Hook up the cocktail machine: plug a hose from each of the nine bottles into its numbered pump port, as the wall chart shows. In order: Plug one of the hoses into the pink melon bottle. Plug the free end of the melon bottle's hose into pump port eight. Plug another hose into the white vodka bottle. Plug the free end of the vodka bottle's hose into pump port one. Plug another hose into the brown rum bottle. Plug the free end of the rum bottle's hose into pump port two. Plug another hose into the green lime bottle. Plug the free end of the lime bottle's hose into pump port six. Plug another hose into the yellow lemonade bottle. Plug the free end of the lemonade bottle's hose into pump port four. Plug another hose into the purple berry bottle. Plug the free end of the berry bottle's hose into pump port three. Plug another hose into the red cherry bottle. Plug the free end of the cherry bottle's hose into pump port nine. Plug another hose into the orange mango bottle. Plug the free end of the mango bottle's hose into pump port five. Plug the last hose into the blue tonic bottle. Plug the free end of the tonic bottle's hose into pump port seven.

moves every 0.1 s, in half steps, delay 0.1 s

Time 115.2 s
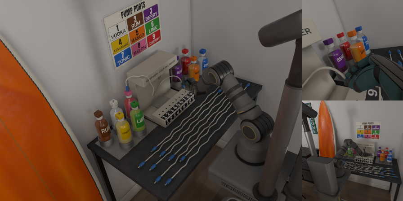C538 R524729582424538553559505581000t513535603i519542604m505546604e561654489

R499516496519480535500t500501500i500498499m500501500
Rt500496502i500500501m500501502
R502504500t500499502i500498501m500498502
Ri500499500
Rt500503501m500497500
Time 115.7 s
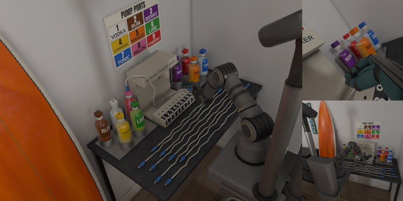C538 R523731581413517547549506587000t513533604i520543606m505544605e565660494

Rt501505499i499497499m500497499
Rt501513495i498493498m499494497
Rt502515493i498492497m499492496
Rt501505498i499496499m500497499
Rt501501499i500498499m501499499
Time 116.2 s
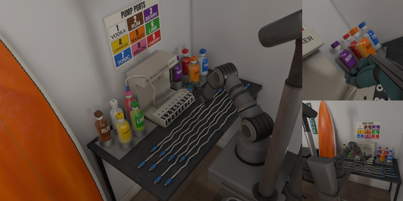C538 R523731581413517547548506587000t513537604i520541605m505541605e565660494

R502496500t500501500i500499500m500500499
R506492501499500496500t500496500i501505500m500506500
R513486502499500484500t500489501i501512501m500513501
R517480505497500464500t500486500i501515500m500515500
R518476509494500442500i500512500m500511500
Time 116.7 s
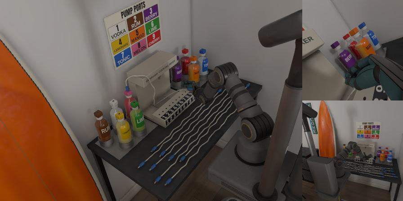C538 R524730581414520547549505587007t513529605i521549606m505550605e565657493

R517480513490500422500i499506500m500505500
R516486517486496411500
R517492521481492406500i499501500
R518498527477486405500
R520504531475480405500
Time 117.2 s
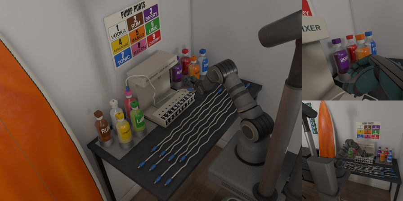C538 R528729584434563542544487589024t513521604i520557606m505557605e560651485

R526510536471472408500
R533514540470462412500
R540516547469454417500
R547518552470446422500
R550516555474444430500
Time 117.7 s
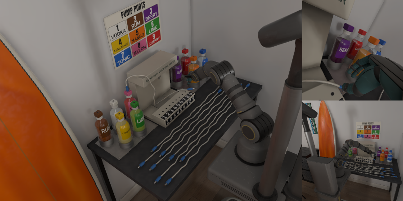C538 R534733590476595518515485598024t513521604i520558606m505557605e563656491

R550514555478446441500
R544512548483454455500
R534510536488468470500
R523506522493480483500
R511502512
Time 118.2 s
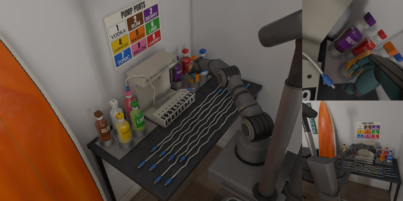C538 R543736599506600502481499598024t513521604i520558606m505557605e571670500

R505500505
hold
hold
hold
R496504499
R491508496500504502500
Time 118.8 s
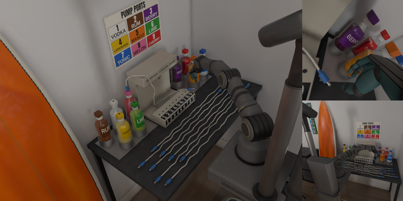C538 R544736600508600502479500598024t513521604i520558606m505557605e571671501

R484518491500506502500
R477528486501510504500
R472534483501510504500
R470538482499512506500
R472536483499510506500
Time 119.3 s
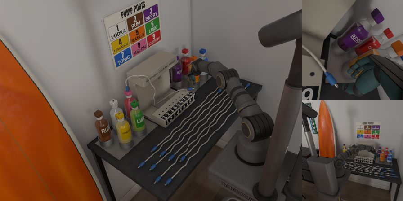C538 R540741598506600501484500599024t513521604i520558606m505557605e568671500

R474534485499510506500
R484532489
R489530494
R495526497
R498522500
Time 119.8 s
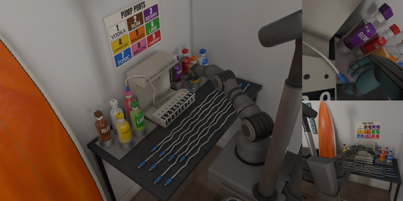C538 R537747596503600501488500599024t513521604i520558606m505557605e565673500

R499516504
R498508509
R492502512
R488500511
R483498507
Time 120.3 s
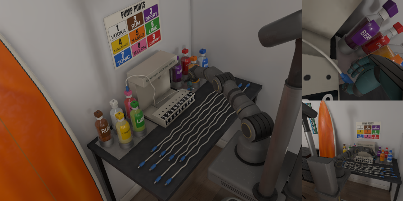C538 R536749597504600501488500599024t513521604i520558606m505557605e565677501

R482498504
R486498501
hold
hold
hold
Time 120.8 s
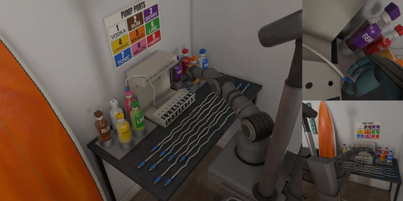C538 R534749597503600501488500599024t513521604i520558606m505557605e564679501

hold
hold
R500500500500488500500
R500500500500480500500t500502500i500496500m500497500
R500500500500478500500t500504500i500494500m500495500
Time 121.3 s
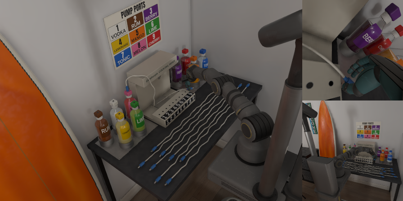C538 R533749597504600501484500599023t513521604i520557606m505557605e565679501

Ri500494500m500495500
R500500500t500504500i500494499m500495500
Rt500503500i500494499m500495500
Rt500503500i500494500m500495500
Rt500499500m500500499
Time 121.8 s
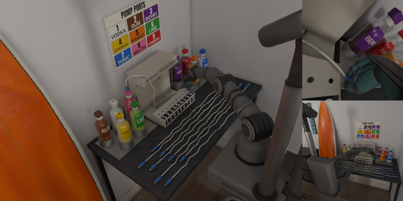C538 R533749597503600501478500598011t513525605i520547606m505550606e566679501

Ri500495500m500501499
Rt500506499i500498499m500497499
Rt501515496i499495497m500493498
R500498500t502520493i498493496m499490496
R500494500t502518494
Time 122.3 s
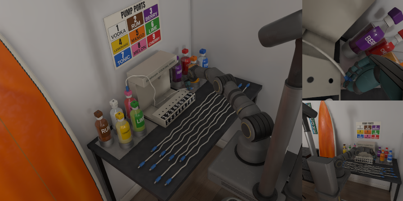C538 R534749597503600501478500598008t513527604i520546605m505549605e566679502

R500488500i498492497
R500478500t501517494
R500470500t501514495i498493497m500493497
R500464500
R500464498
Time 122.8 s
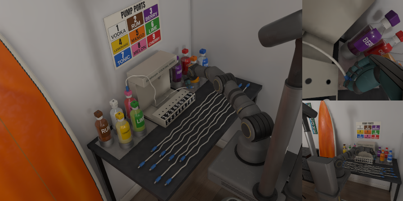C538 R533745597503600501478500598008t513527604i520546605m505548605e567677501

R500472498
hold
hold
hold
hold
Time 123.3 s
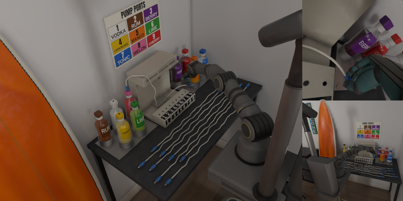C538 R533742597503600501478500598008t513527604i520546605m505548605e567675501

R500492500500502502500
R500486500501506506500
R497476495507516517500
R496472489512526528500
R492468481519538545500
R493470475524544558500
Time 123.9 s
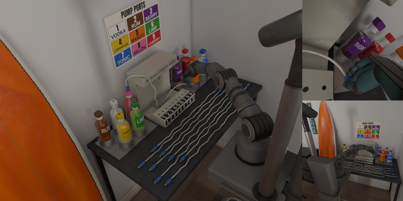C538 R532739596492600506489493599008t513527604i520546605m505548605e567667498

R490472469528548570500
R491474465530546576500
R490476461528542580500
R490476459529536582500
R488480460528530586500
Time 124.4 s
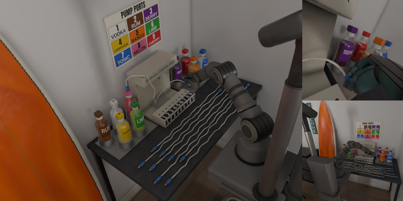C538 R529733591453583530524479595008t513527604i520546605m505548605e563655490

R485484458528524588500e517494505
R486490460526516591500t501515495m500492497
R484494460524510591500t501516495i498492497
R485502466521504585500t501518494i498491497m500491496
R486508472519500576500t502520492i498490496m499490495
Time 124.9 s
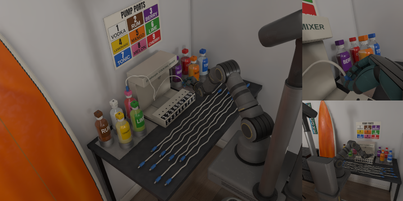C538 R525730584421539548546485587008t513527604i519546605m506548605e567657493

R490514482513498556500
R496514489509496537500t502520493
R499510494
hold
hold
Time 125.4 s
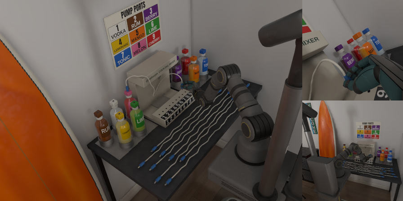C538 R524731581414514548548492587008t513527604i520546605m505548605e569664497

hold
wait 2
R498508500
R498518500
R498530502
R498538502
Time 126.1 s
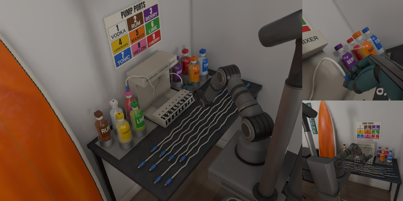C538 R523734581414514548548492588008t513527604i520546605m505548605e569665498

R498542502
R500540500
R500532500
R500524500
R500516500500500502500
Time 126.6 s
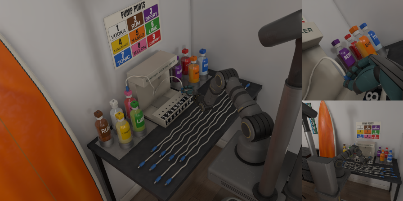C538 R523740582414514548548492588008t513527604i520546605m505548605e568671500

R500514500503500504500
hold
hold
R500504500500500502500
hold
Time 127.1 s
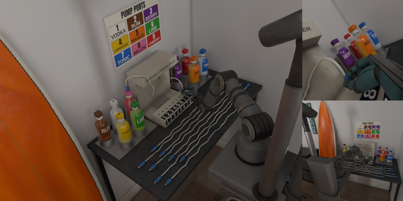C538 R523742582413512549548492587008t514527604i520547605m505548605e568673501

hold
hold
R500510498504500497500
R499518496509500494500
R497526495514500491500
R494534493520500488500
